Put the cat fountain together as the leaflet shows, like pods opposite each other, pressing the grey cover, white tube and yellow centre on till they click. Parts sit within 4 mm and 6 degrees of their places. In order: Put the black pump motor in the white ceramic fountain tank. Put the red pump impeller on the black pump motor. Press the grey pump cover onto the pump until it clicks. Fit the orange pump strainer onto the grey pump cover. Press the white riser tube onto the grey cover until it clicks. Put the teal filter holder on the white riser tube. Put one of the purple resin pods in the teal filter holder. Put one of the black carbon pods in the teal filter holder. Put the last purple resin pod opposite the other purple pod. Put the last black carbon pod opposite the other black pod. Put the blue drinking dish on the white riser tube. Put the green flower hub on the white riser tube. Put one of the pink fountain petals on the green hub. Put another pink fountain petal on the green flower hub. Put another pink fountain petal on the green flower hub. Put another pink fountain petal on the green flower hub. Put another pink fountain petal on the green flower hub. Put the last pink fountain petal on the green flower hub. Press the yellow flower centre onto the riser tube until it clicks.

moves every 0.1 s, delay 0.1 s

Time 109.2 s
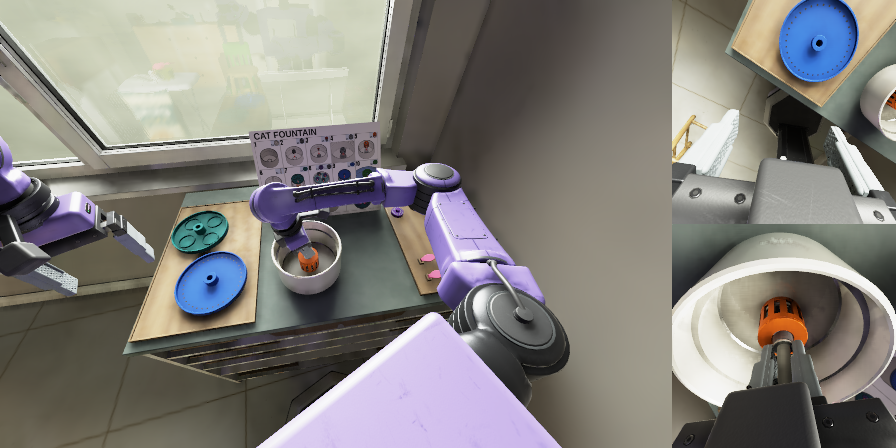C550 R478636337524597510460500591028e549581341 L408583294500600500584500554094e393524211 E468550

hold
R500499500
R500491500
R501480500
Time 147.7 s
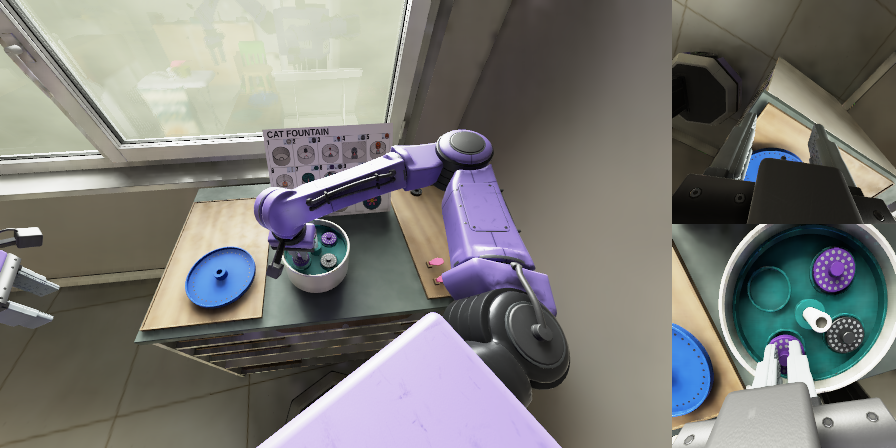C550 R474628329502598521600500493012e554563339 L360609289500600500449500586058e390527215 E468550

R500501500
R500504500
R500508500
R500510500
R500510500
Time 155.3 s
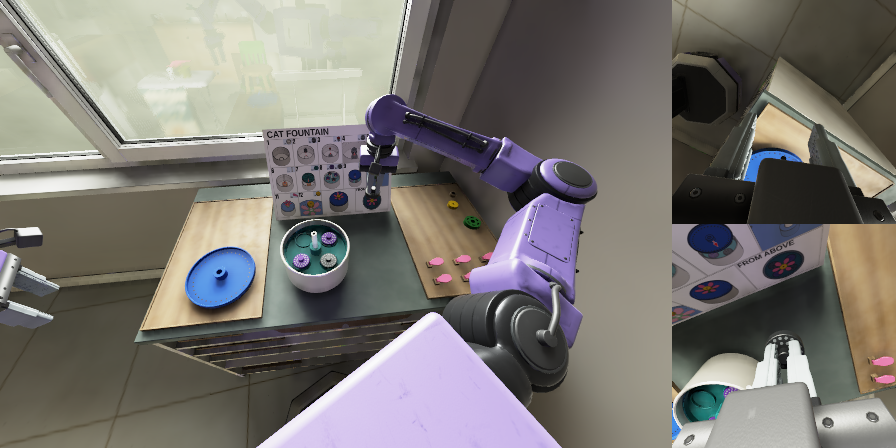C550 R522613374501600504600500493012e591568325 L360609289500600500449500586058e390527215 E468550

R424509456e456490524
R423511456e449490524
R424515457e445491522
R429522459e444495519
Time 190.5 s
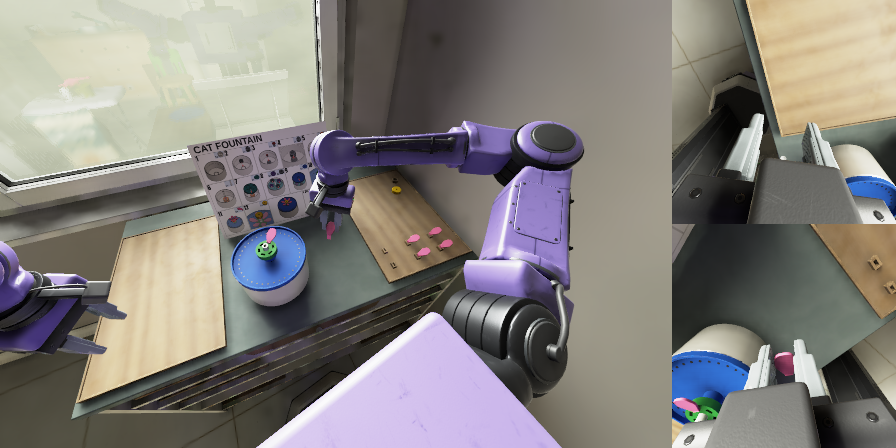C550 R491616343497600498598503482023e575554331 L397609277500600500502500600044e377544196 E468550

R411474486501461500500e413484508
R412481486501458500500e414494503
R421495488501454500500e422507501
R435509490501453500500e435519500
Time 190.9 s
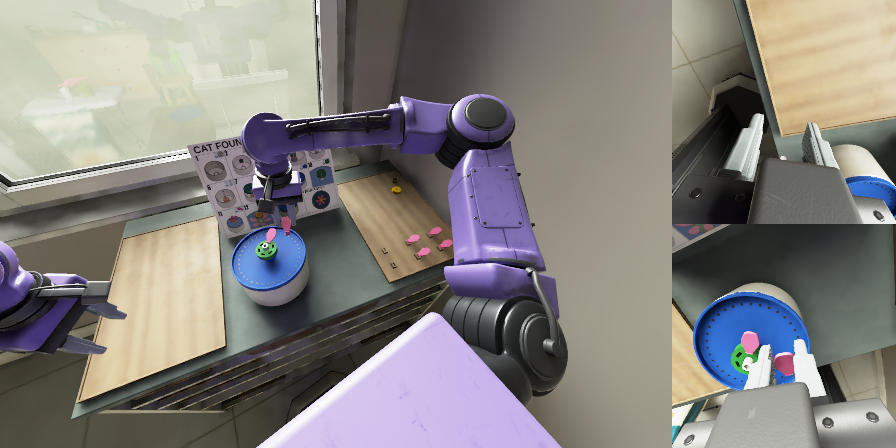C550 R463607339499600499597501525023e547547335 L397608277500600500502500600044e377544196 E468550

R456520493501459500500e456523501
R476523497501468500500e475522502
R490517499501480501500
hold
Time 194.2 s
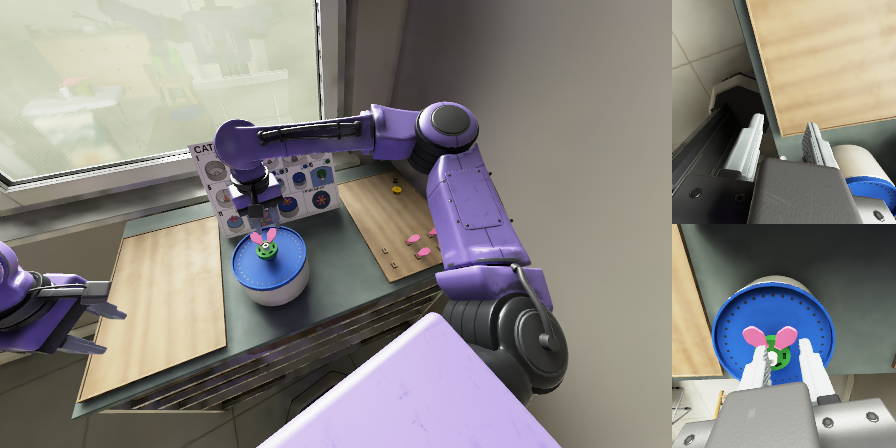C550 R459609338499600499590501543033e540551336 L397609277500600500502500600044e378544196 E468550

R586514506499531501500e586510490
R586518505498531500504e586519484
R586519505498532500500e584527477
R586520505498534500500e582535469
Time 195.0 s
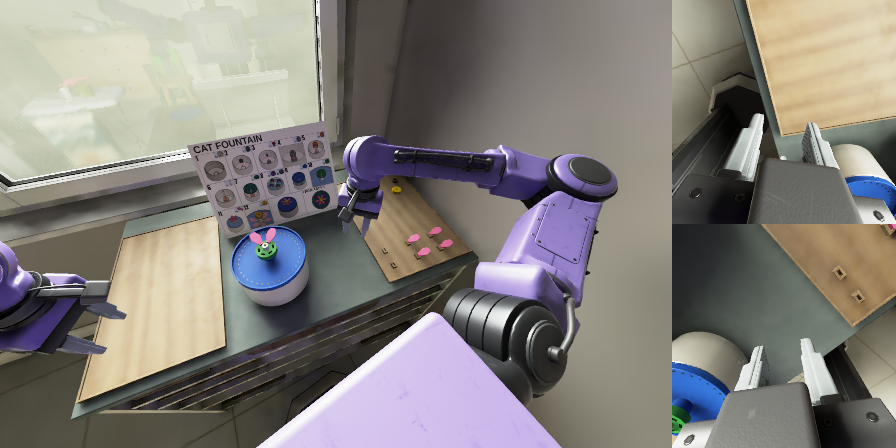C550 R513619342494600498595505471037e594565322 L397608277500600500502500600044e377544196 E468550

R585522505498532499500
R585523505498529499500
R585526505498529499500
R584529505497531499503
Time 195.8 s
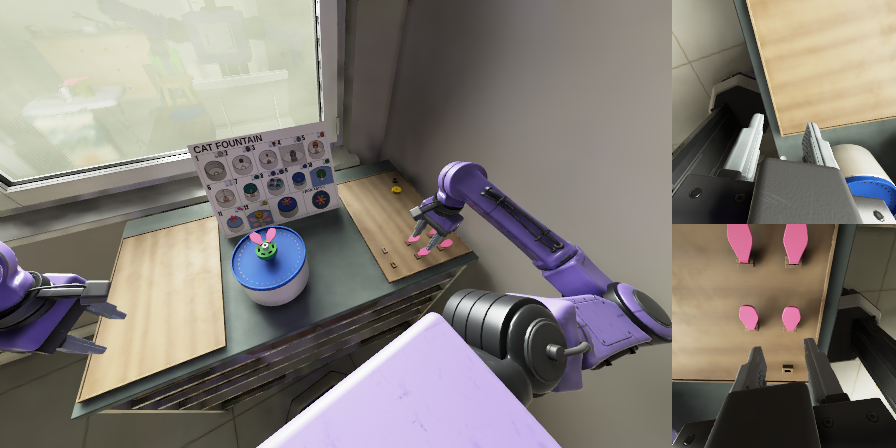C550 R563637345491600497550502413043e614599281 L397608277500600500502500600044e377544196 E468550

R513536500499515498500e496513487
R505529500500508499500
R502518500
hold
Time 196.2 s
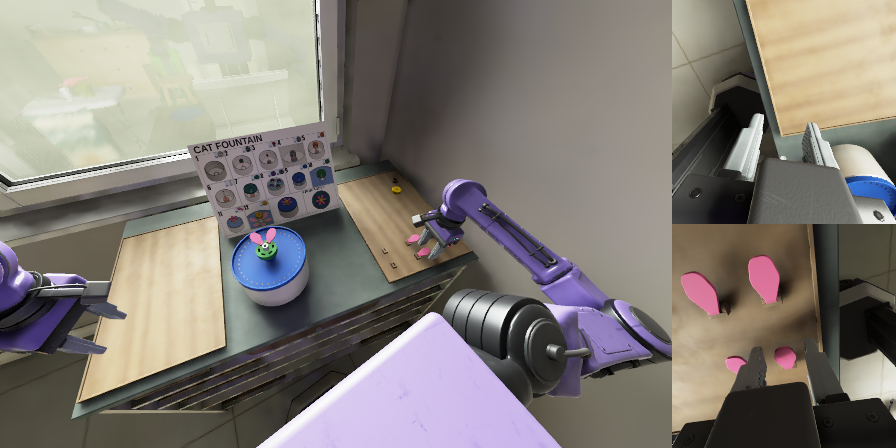C550 R568648345491600497533500406043e614603275 L397609277500600500502500600044e377544196 E468550

hold
R500501500
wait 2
R499500500500498501500
R499500500500496501460
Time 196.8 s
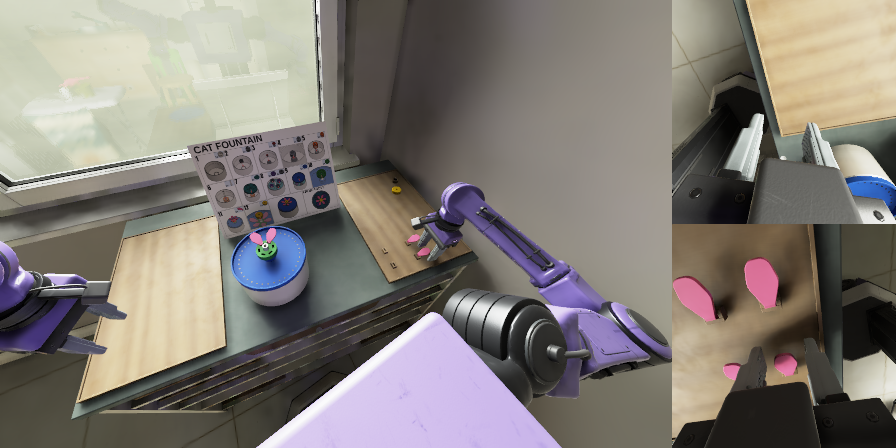C550 R568650345491600497533500406043e613604274 L397609277500600500502500600044e377544196 E468550

R499500500499496501460
R500500500499498501465
hold
R500499500500500500500
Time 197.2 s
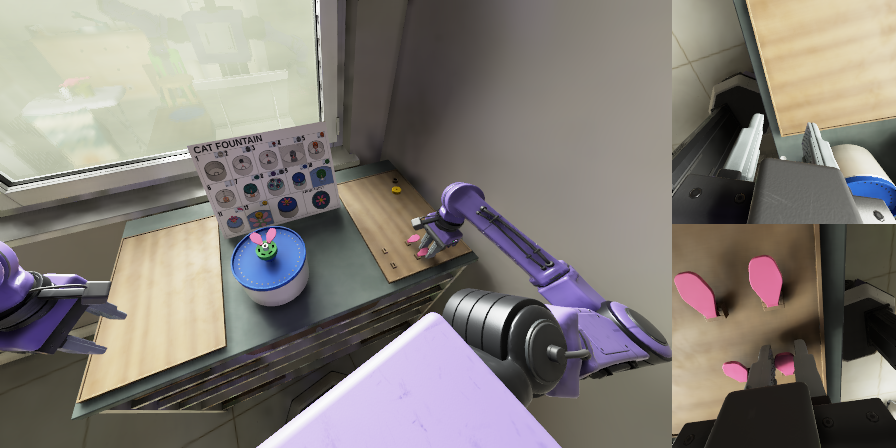C550 R568650345491599496536500407023e613604274 L397609277500600500502500600044e377544196 E468550

R500493500501499500500
R498485500501496500500
R490478499502481500500e501496508
R477476496503466500500e500495516
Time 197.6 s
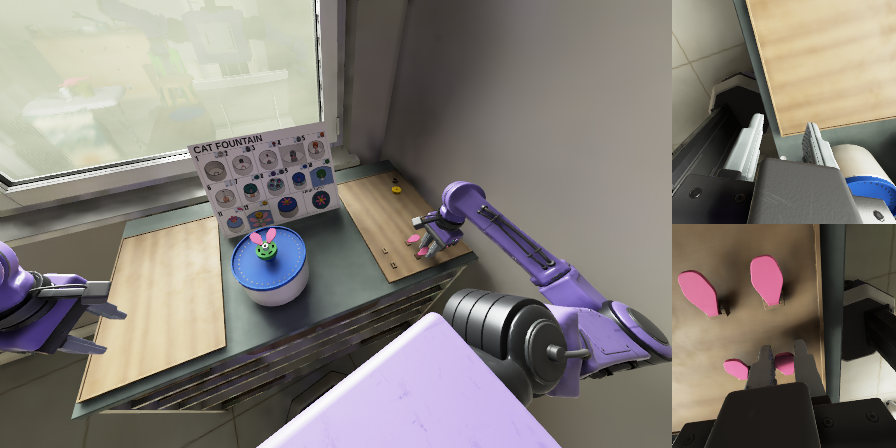C550 R568649345490599497537500407023e614603274 L397609277500600500502500600044e377544196 E468550

R458473493504455500500e499492527
R441470491504453500500e498483541
R429468488504456500500e495474553
R423469487503461500500e491464563
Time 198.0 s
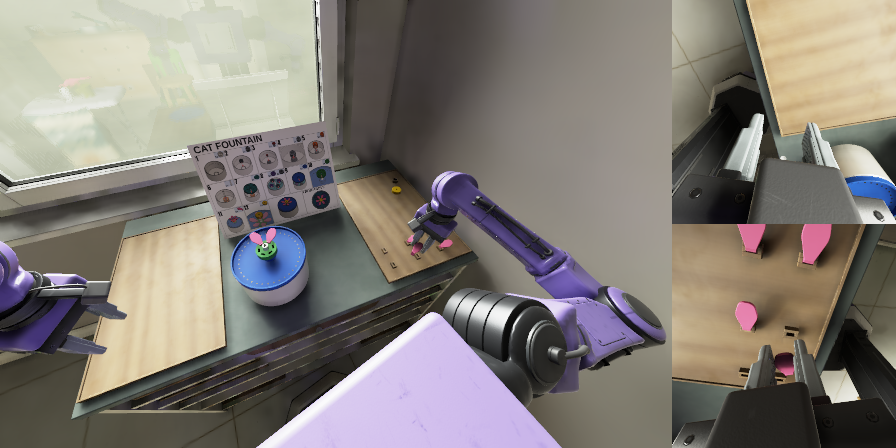C550 R557640344492600497571504430023e613601282 L397609277500600500502500600044e377544196 E468550

R421470486503462501500
R420471486503461501500
R420471486503457501500
R420471486503454501500
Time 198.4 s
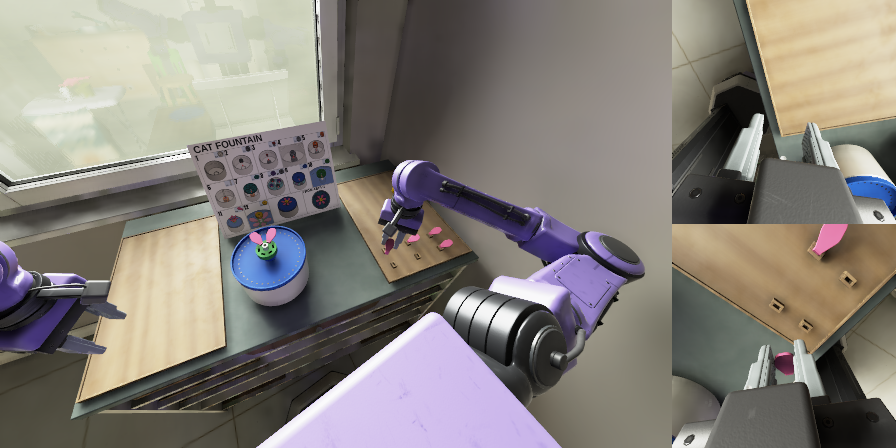C550 R532630340494600498594505468023e609587303 L397608277500600500502500600044e377544196 E468550

R420472486503452501500
R420472486503451501500
R419472486503450501500e425438537
R418472485502450501500e420452530
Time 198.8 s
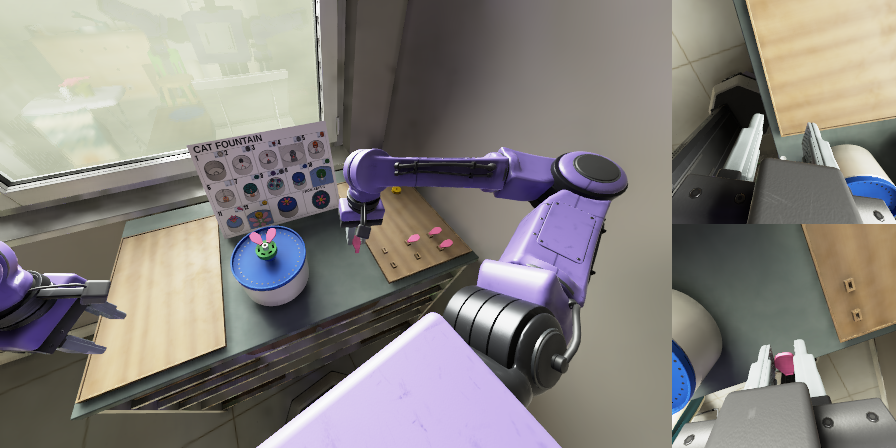C550 R507621336496600498598504519023e592560323 L397608277500600500502500600044e377544196 E468550

R417471485502451501500e419465524
R417472485501453501500e418474518
R417473485501455501500e418482512
R417477485501455501500e418490507
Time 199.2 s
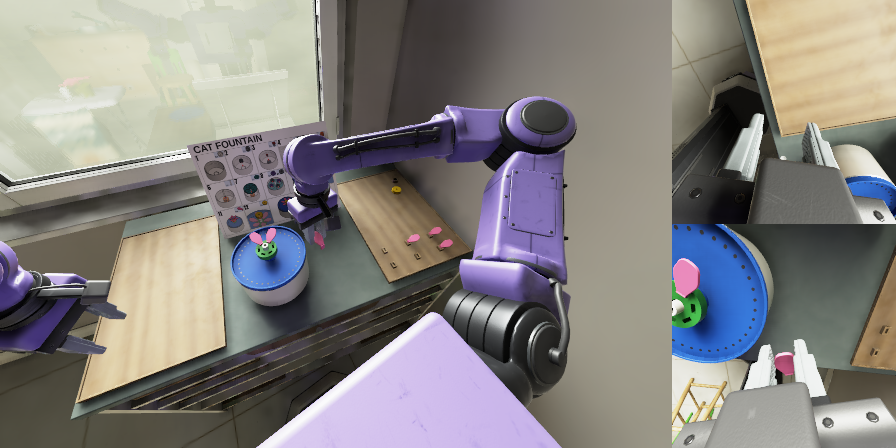C550 R482612332498600499574502567023e566546331 L397608277500600500502500600044e377544196 E468550

R418484485501451500500e418501504
R421492486502446500500e421511501
R434505488501444500500e434522501
R450517492501445501500e450529502
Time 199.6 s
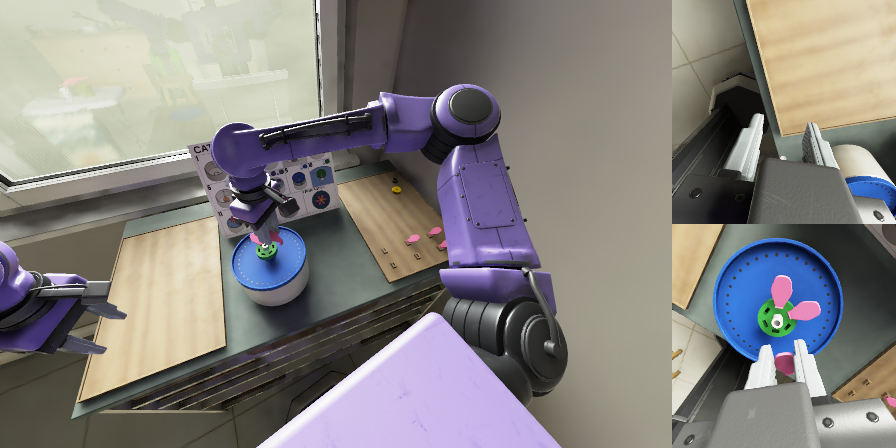C550 R456606327500600499530501595023e540544333 L397609277500600500502500600044e377544196 E468550

R470522495501455501500e468527503
R484520498501467501500e484523504
R494513500500481501500
R498507500500491500500
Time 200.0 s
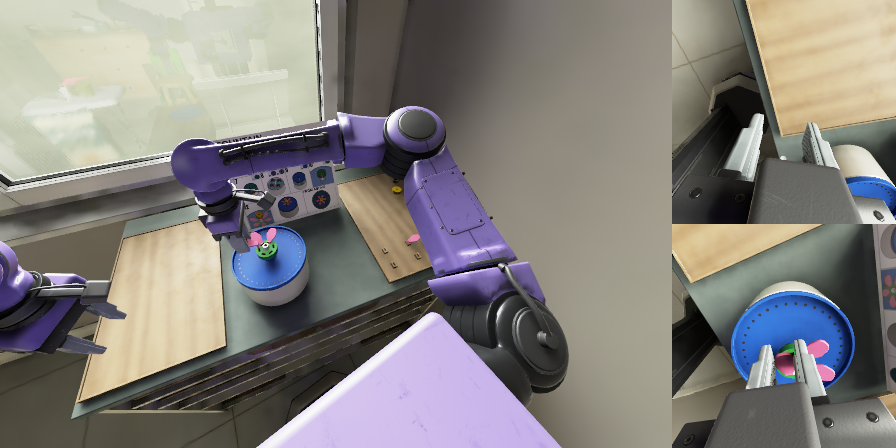C550 R443612325500600500477500597023e527552334 L397608277500600500502500600044e378544196 E468550

hold
hold
hold
hold
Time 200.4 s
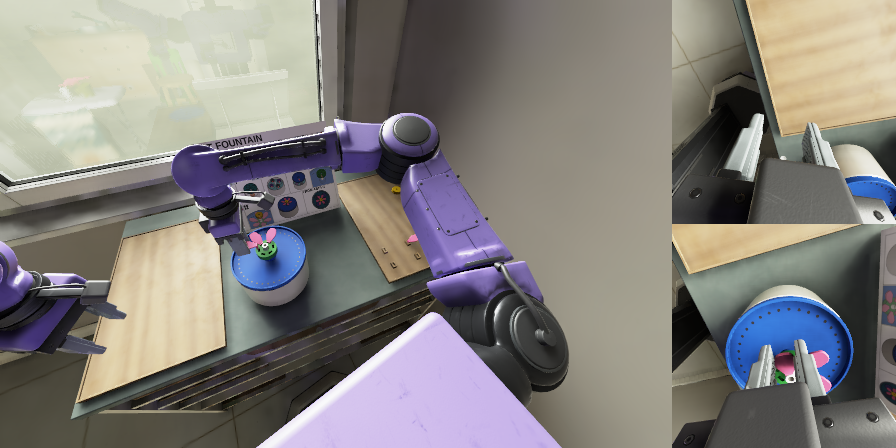C550 R443613325500600500470500595023e526554334 L397608277500600500502500600044e377544196 E468550

R501503500500499500500
R500505500
R500508500
R500509500
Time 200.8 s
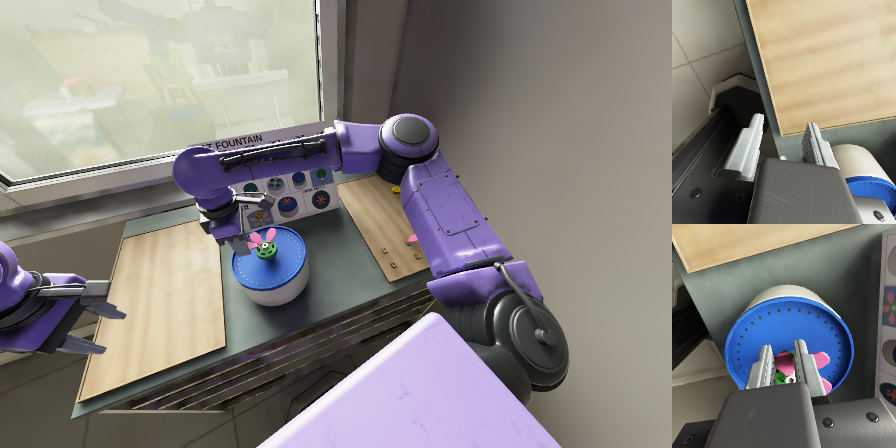C550 R443614325500600500469500595023e526555334 L397608277500600500502500600044e377544196 E468550

R500511500
R501511500
R501509500
hold
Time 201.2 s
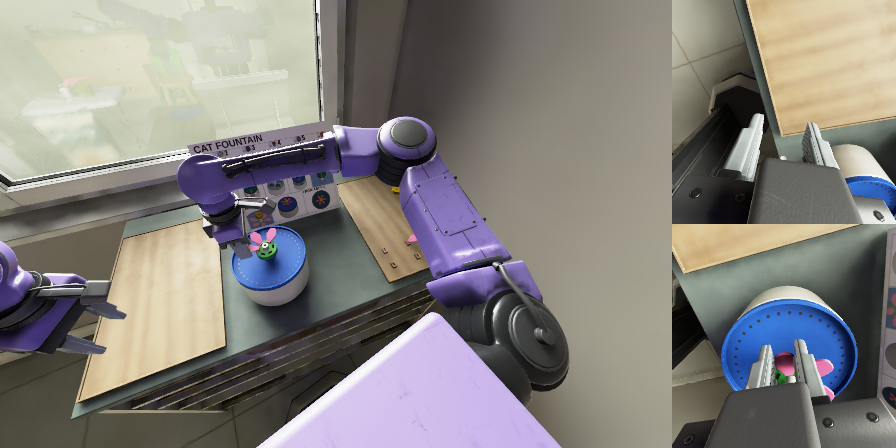C550 R443618325500600500469500595023e526556335 L397608277500600500502500600044e377544196 E468550

hold
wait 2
R500500500500500500510
R500500500500500500507
hold
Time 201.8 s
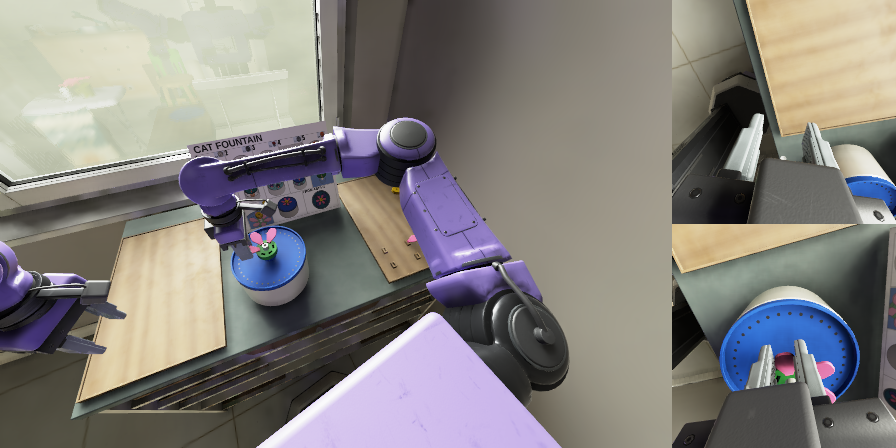C550 R443618325500600500469500595028e526556335 L397608277500600500502500600044e377544196 E468550

hold
R500495500
R500486500
R504478501500511500500e506487498
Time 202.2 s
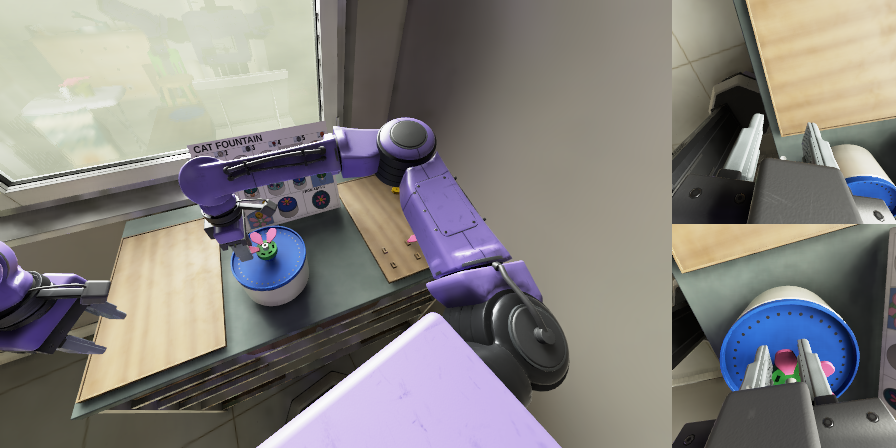C550 R443618325500600500469500595030e526556335 L397608277500600500502500600044e377544196 E468550

R513472503500529501500e515478497
R530475508500545501503e533475499
R552482515499555501500e554474500
R570492520498556501500e572481500
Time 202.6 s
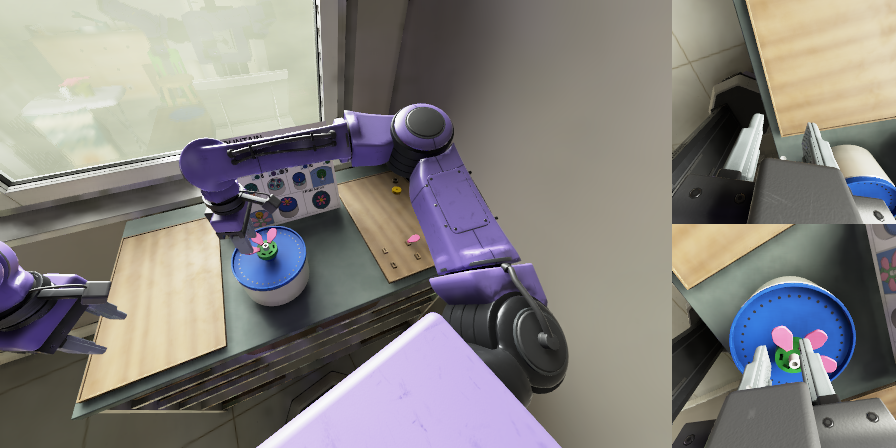C550 R448610327499600500500500600033e530551334 L397609277500600500502500600044e378544196 E468550

R581501523498552501500e583490498
R586508523498548501500e587501494
R587513523498547500500e588510489
R587516522497548500504e587519483
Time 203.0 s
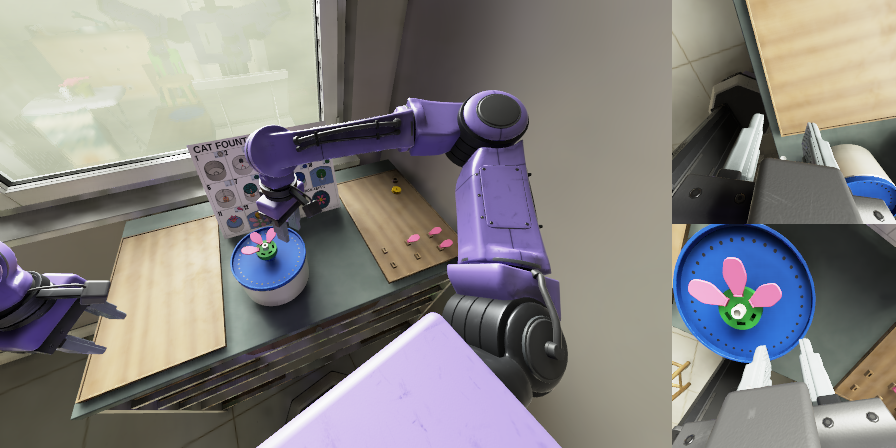C550 R473610334497600500554502584033e554546334 L397608277500600500502500600044e377544196 E468550

R588517523497550500500e584528477
R588517523497552500500e581538471
R587518523497553500500
R587518522496553499500
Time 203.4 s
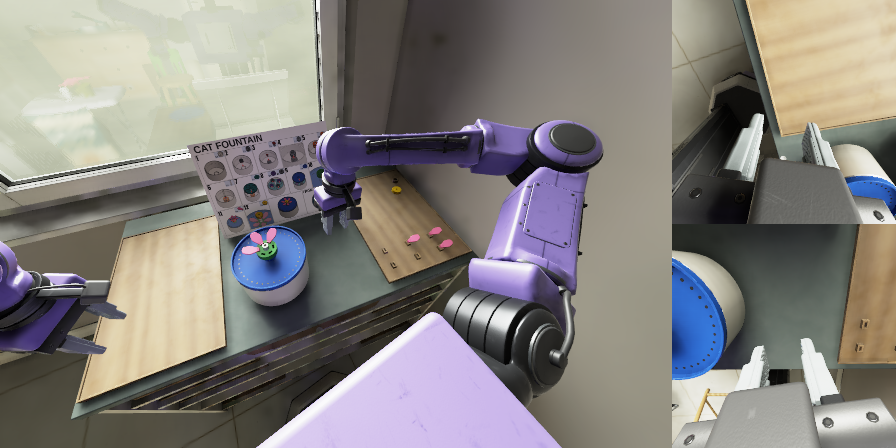C550 R501615342495600499590505543037e582554327 L397608277500600500502500600044e377544196 E468550

R586518522496552499500
R586519522496550499503
R586522522497548499500
R585526522496548499503
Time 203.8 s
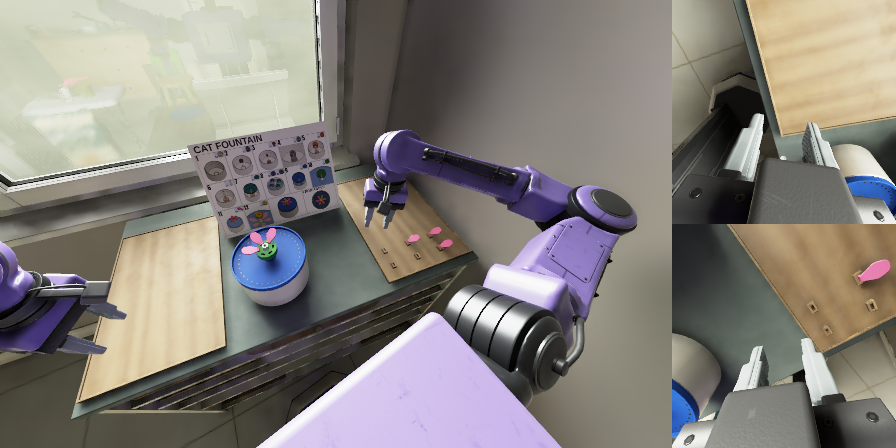C550 R528620349493600498599506487040e603574313 L397609277500600500502500600044e377544196 E468550

R584532522496551498500
R577539520495555498500
R565547516494560498500
R547550511495556498500
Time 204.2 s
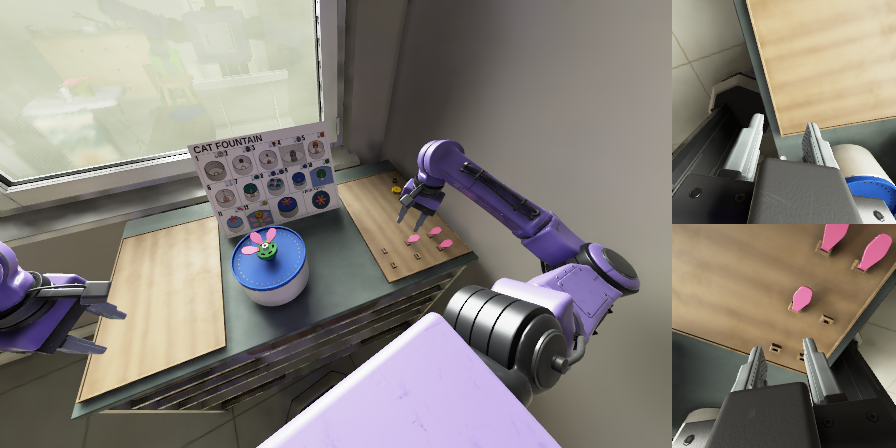C550 R553630356491600497576505436041e611594297 L397608277500600500502500600044e377544196 E468550

R529549507496544498500
R515543503498528498503e500512488
R506535501499515499500
R502525500
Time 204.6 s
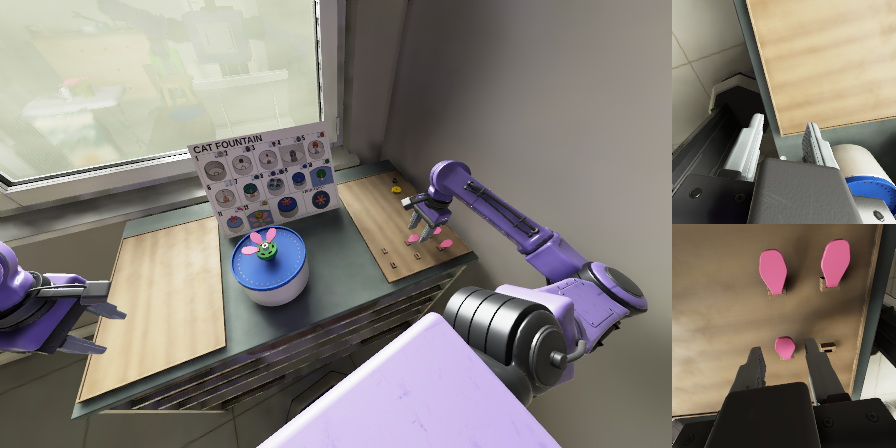C550 R562645358491600496539500408044e612598290 L397608277500600500502500600044e377544196 E468550

R501514500
hold
hold
hold
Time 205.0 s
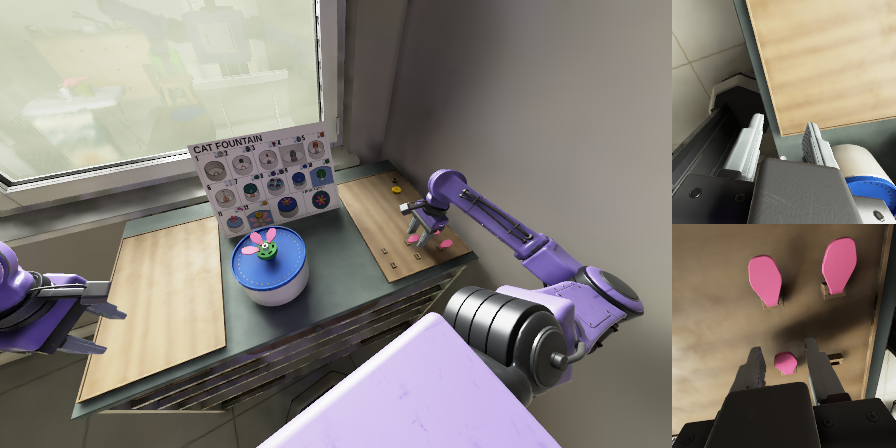C550 R563650358491600497536500407044e612600289 L397609277500600500502500600044e377544196 E468550

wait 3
R500501500
R500501500500499501460
R500501500500500501460
R500500500500500501470
hold
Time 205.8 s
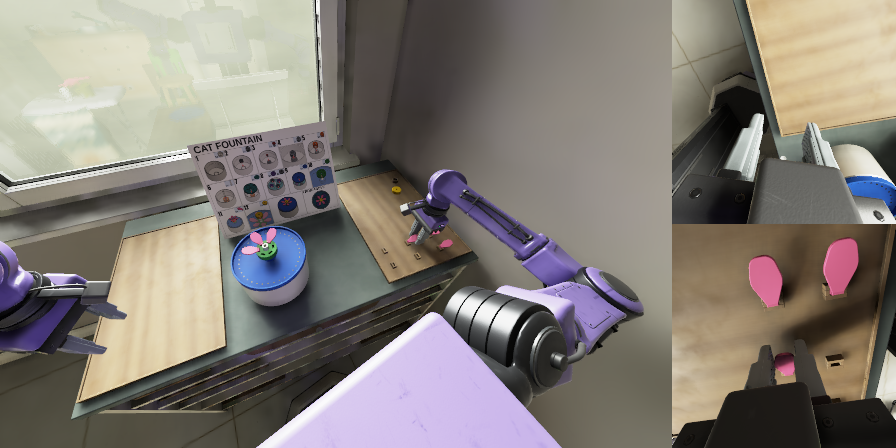C550 R563650358491600497536500407023e612601289 L397609277500600500502500600044e377544196 E468550

R500499500
R500492500501498500500
R499485500501494500500
R494480498503477500500e500498503
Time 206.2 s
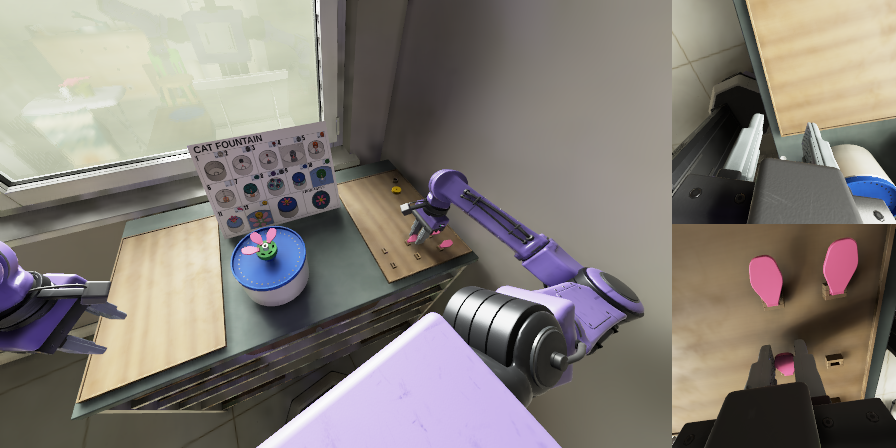C550 R563649358490599497537501407023e612601288 L397609277500600500502500600044e377544196 E468550

R485480494504459500500e498499507
R470478489505444500500e496498513
R454475483505437500500e495491522
R438472478505437500500e494480532
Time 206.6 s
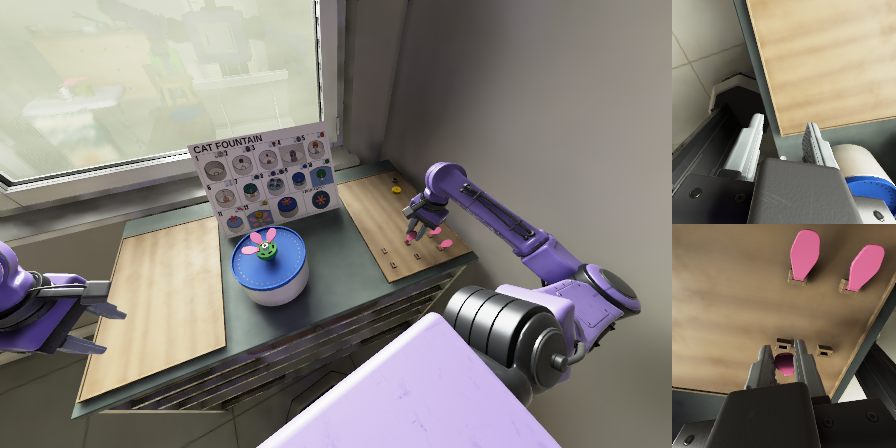C550 R557642356492600498573505432023e611600290 L397608277500600500502500600044e377544196 E468550

R428470473505439500500e490469542
R423470471504441500500
R422471470504442501500
R424472471503440501500
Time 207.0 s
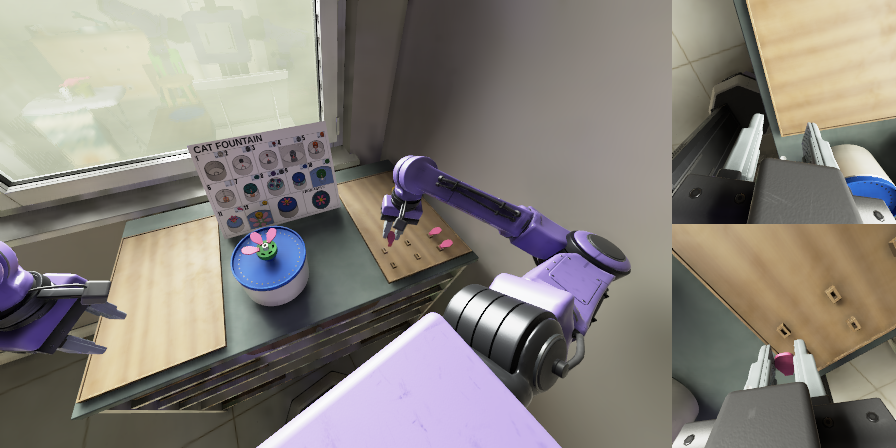C550 R534633348494600498600506493023e609591302 L397608277500600500502500600044e377544196 E468550

R427474471504436501500
R427474472504433501500e446413542
R427475472503431501500e437427536
R425474472503430501500e431442531
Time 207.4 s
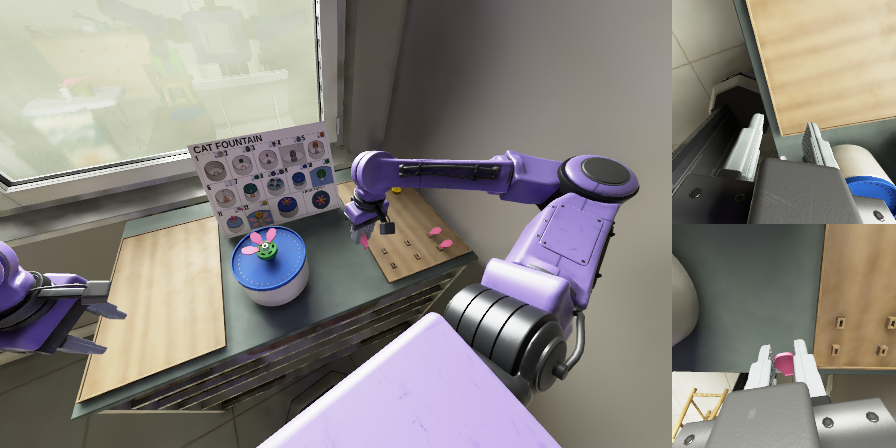C550 R511624340496600499580504560023e597563319 L397609277500600500502500600044e377544196 E468550

R424475472502430501500e428456527
R423474471502433501500e425467522
R421474470501435500500e423476519
R419475469501436501500e420485515
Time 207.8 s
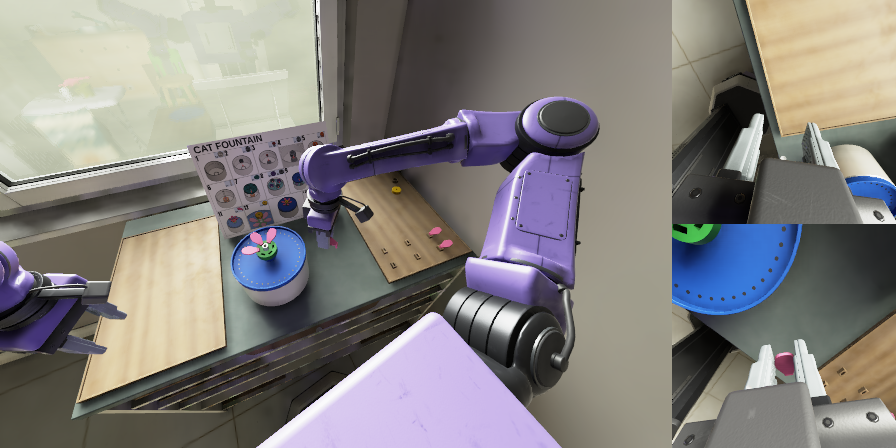C550 R488616331498600499517501599023e574546328 L397609277500600500502500600044e377544196 E468550

R419478468501435501500e419493511
R425485471501433501500e425503508
R434492474501432501500e434512506
R450501480501433500500e448521507
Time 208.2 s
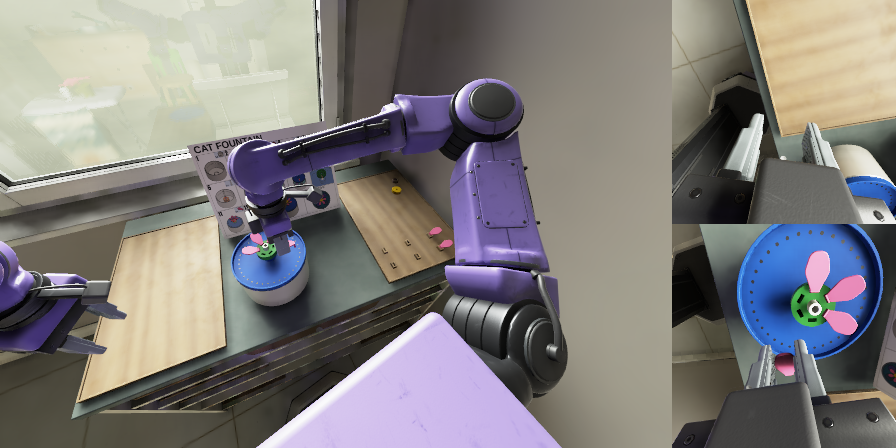C550 R464610322500600500447500585023e549542332 L397609277500600500502500600044e378544196 E468550

R464508486500436500500e461526507
R478512492500448500500e476525507
R488512496500462501500
R495508499500478501500
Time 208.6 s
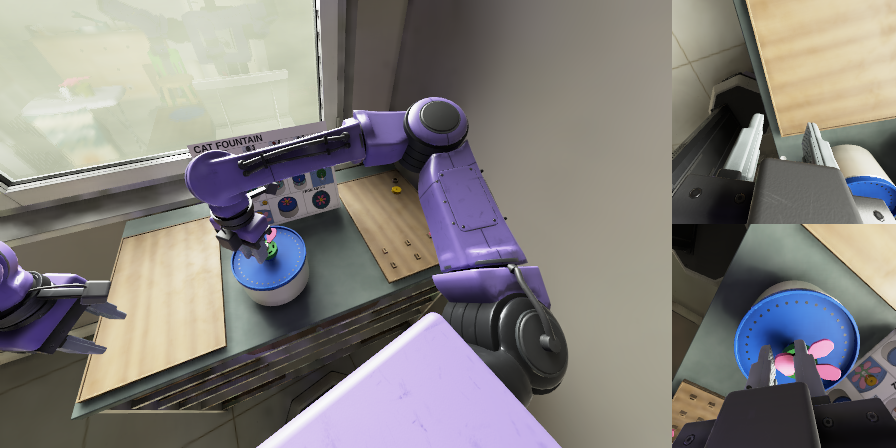C550 R452612318501600500406501534023e534548334 L397608277500600500502500600044e378544196 E468550

hold
hold
hold
hold
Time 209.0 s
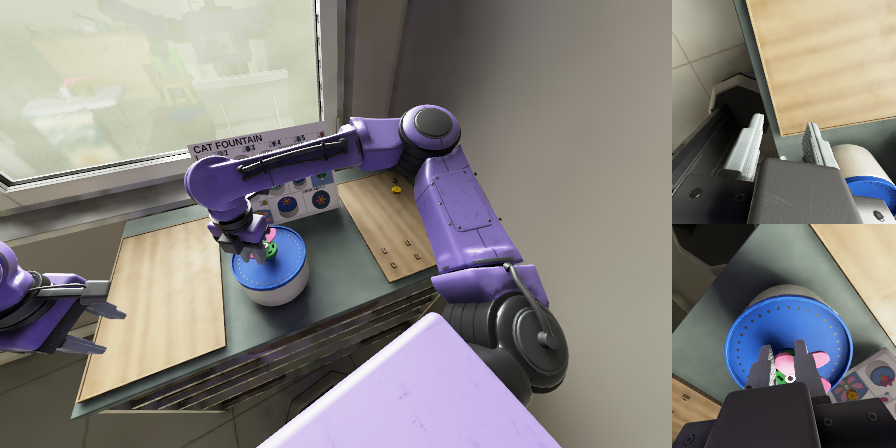C550 R451613317500600500402500520023e533552335 L397608277500600500502500600044e377544196 E468550

R500502500501501500500
R500505500
R500508499
R500509500
R500511500
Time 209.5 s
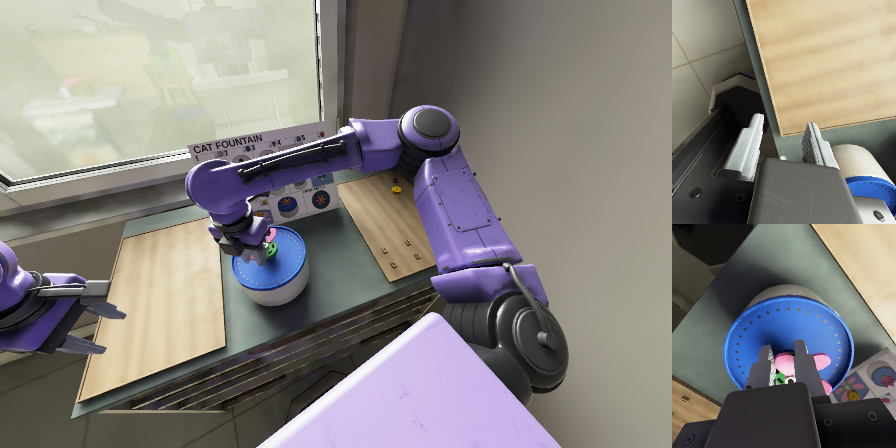C550 R451615317500600501402500521023e533552335 L397608277500600500502500600044e377544196 E468550

R500511500
R500509500
hold
hold
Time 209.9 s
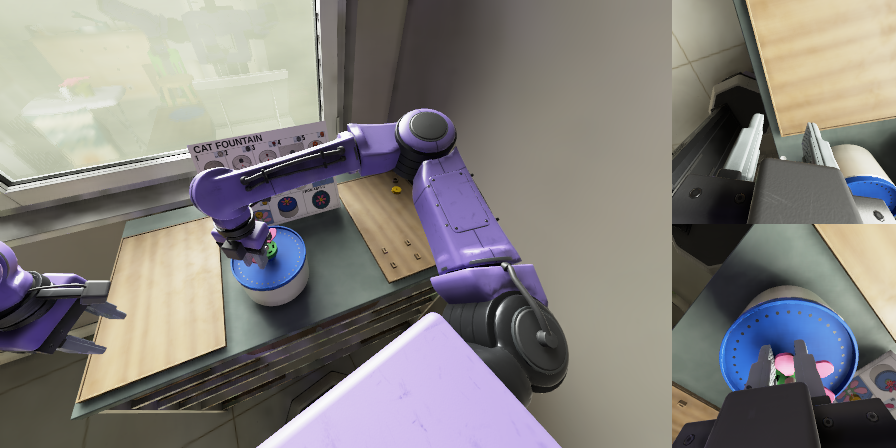C550 R451618317500600501402500521023e533553336 L397608277500600500502500600044e377544196 E468550

hold
hold
R500500500500500500510
R500500500500500500507
hold
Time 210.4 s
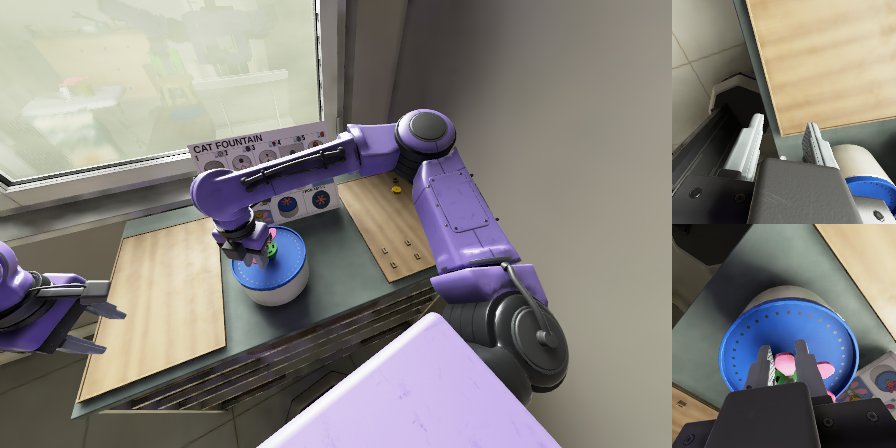C550 R451618317500600501402500521032e533553336 L397608277500600500502500600044e377544196 E468550

hold
R500495500
R500487500
R503479500500510501500e505488497
R507475502500528501500e511480495
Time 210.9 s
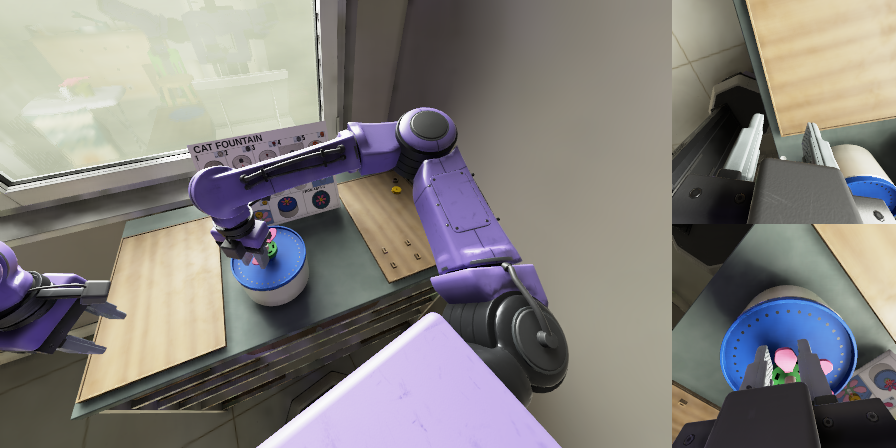C550 R451616317500600501402500521030e533553336 L397608277500600500502500600044e377544196 E468550

R519477504499546501503e523475494
R534483509499558501500e537474493
R551491513498563501500e555478493
R566500517498563501500e571487493
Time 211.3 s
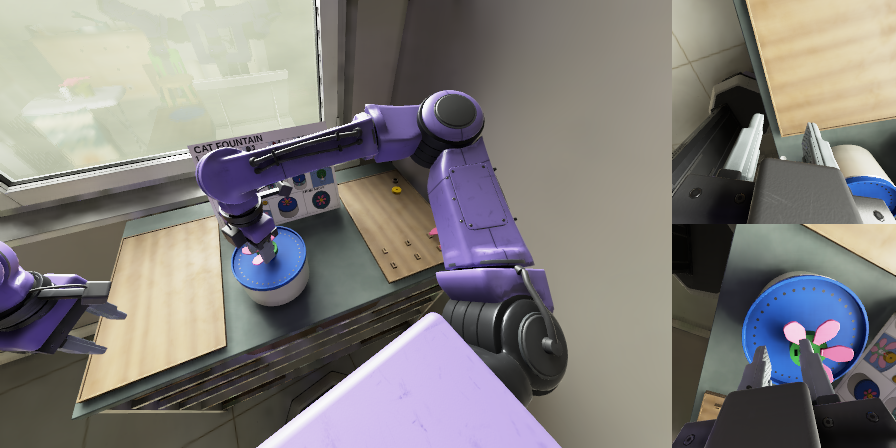C550 R458610319499600501423498564033e539546334 L397609277500600500502500600044e378544196 E468550

R577507520498560501500e580498491
R582513521498556501500
R584518521497555500503
R584520520497558500500
